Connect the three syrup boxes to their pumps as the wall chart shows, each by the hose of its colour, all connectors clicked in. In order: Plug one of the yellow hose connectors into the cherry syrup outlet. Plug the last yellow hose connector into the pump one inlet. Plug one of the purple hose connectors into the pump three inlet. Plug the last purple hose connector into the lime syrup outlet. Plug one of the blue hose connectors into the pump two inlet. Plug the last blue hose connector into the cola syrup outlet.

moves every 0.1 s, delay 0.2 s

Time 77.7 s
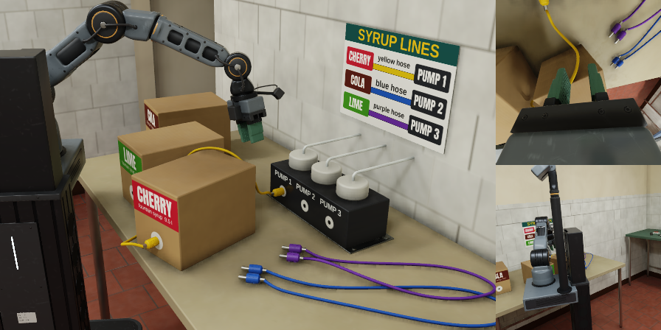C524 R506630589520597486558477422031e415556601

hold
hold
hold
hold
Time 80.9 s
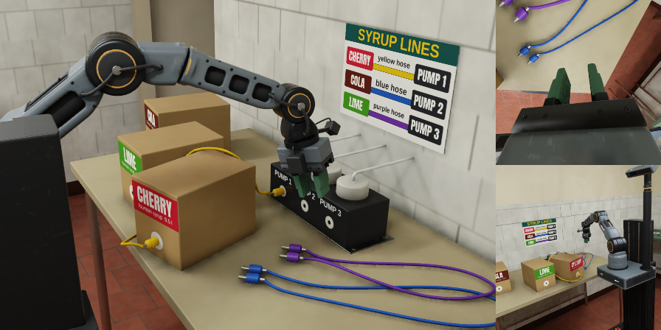C524 R539628502526596497582476448031e446556484

B433499523
B436499522
B439499523
B442499522
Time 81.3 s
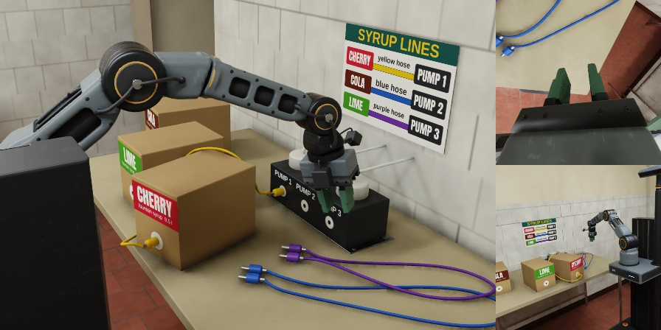C524 R550628484526596499586476454031e460556457

B446499520
B450499518
R500500500 B454499517
B458499514
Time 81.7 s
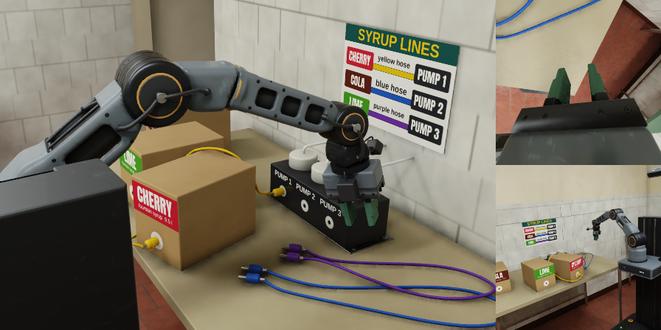C524 R558628474526596500588476459031e469556444

B463499513
B468499511
B474499509
B479500506
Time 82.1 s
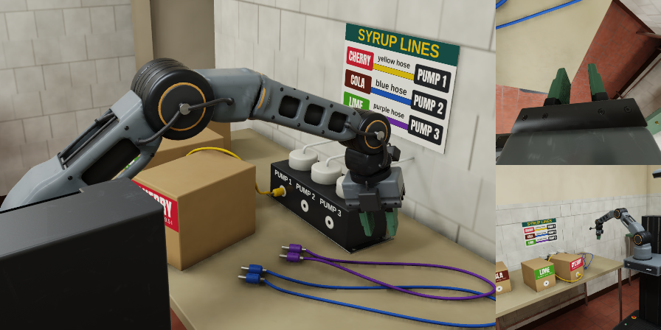C524 R565628465526596502590476463031e479556429

B484500504
B489500504
B494500504
B498500497
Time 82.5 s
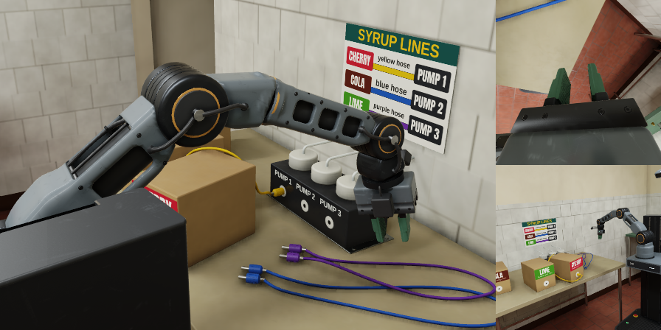C524 R569628461526596502590476465031e483556423

B500500482
B501500462
R501499498 B500500447
B500500441
